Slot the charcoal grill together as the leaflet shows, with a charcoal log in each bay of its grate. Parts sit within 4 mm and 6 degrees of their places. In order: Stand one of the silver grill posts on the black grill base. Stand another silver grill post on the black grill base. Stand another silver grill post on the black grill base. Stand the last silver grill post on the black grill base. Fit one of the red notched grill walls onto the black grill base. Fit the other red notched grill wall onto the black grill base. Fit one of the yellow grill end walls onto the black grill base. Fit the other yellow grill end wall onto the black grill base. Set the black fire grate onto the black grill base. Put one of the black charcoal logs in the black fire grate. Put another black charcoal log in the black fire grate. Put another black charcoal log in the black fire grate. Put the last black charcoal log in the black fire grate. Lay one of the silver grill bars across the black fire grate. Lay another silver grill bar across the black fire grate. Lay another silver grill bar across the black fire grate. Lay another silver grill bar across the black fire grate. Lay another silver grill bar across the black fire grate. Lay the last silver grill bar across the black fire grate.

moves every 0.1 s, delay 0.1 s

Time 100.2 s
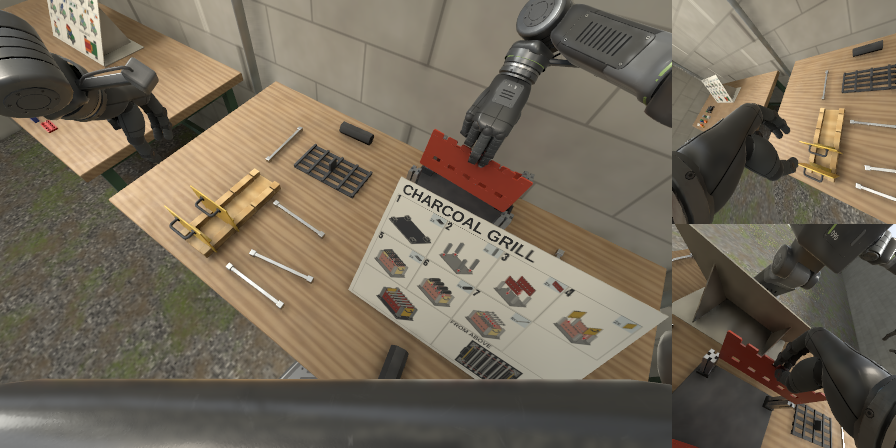C558 R566605354497600496443494418000t516540624i523554626m506553625r490543556l478542551e598547306 L421589345500600500509500400040t515481624i523426625m506426625r490460566l478461559e365532267 E500558

R499503500497497498500
R499502499498498499500
R500500499
hold
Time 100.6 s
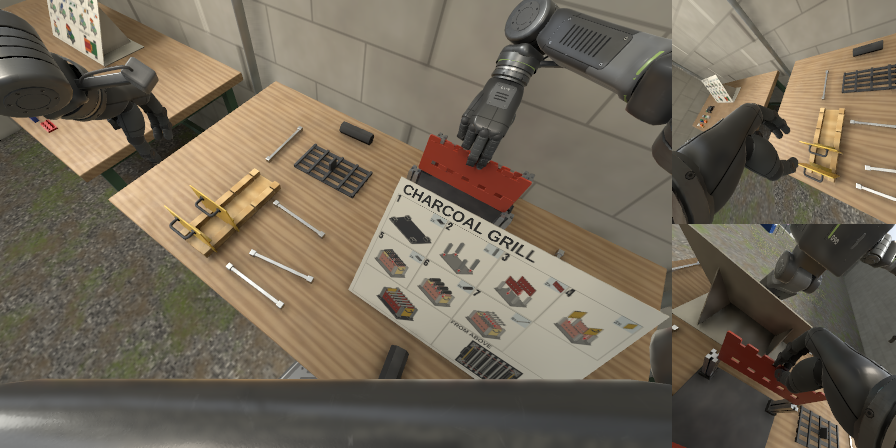C558 R566607354499600491446492416000t516540624i523554626m506553625r490543556l478542551e594548308 L421589345500600500509500400040t515481624i523426625m506426625r490460566l478461559e366532266 E500558

hold
hold
hold
hold
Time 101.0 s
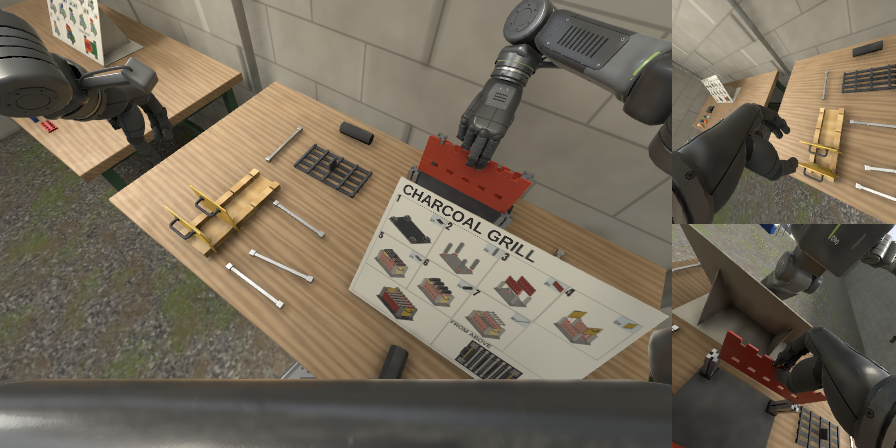C558 R566607354499600491446492416000t516540624i523554626m506553625r490543556l478542551e593548309 L421588345500600500509500400040t515481624i523426625m506426625r490460566l478461559e365532266 E500558

hold
R500498499499500499500
R500500499
R500503499499500499500
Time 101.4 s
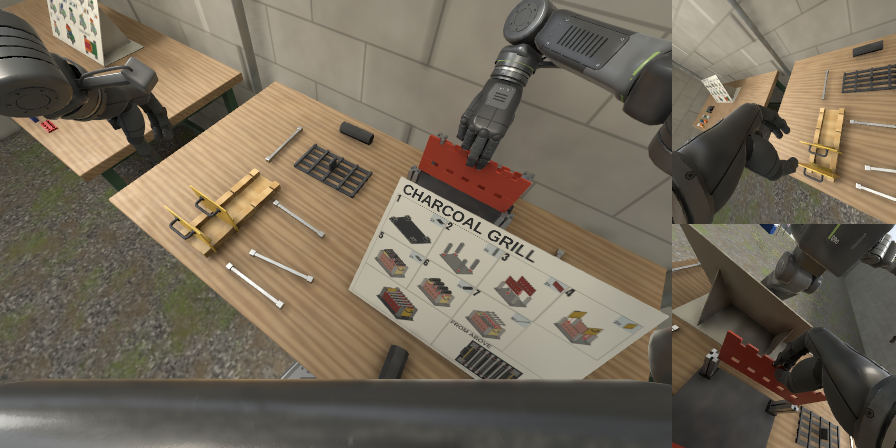C558 R566607354499600491446492416000t516540624i523554626m506553625r490543556l478542551e593548309 L421589345500600500509500400040t515481624i523426625m506426625r490460566l478461559e365532266 E500558

R500505499
R500505499
R500505499t501517494i498491496m500492496
R500503499
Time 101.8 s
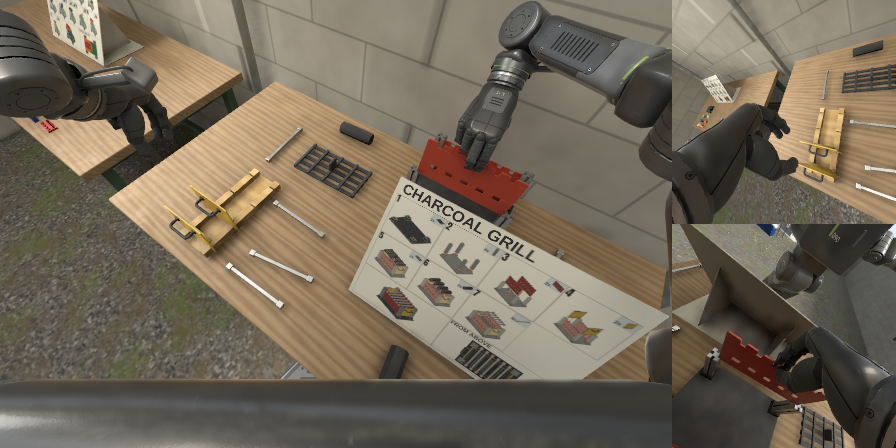C558 R566609354500599489446491416000t516540624i523554626m506553625r490543556l478542551e592550309 L421589345500600500509500400040t515481624i523426625m506426625r490460566l478461559e365532266 E500558

R500501499
hold
hold
hold
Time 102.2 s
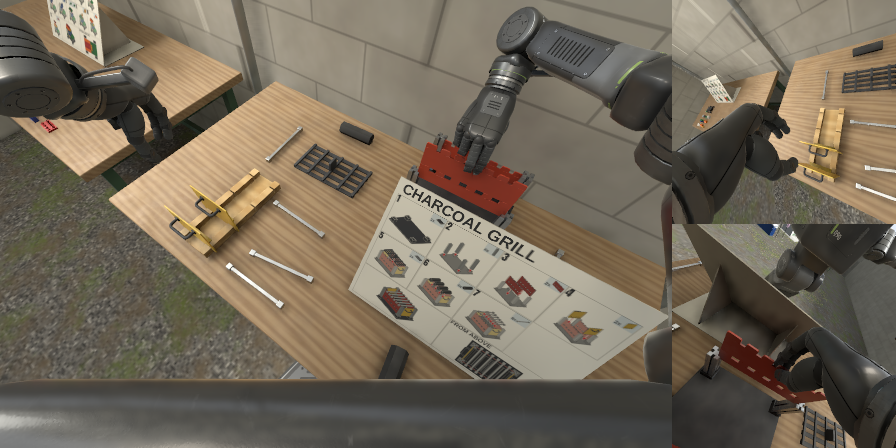C558 R566611354500599489446491416000t515540624i523553625m507553625r490543556l478542551e592551309 L421589345500600500509500400040t515481624i523426625m506426625r490460566l478461559e365532266 E500558

R500501498
R501506498
R501515498
R500522499
R500529499e491515505
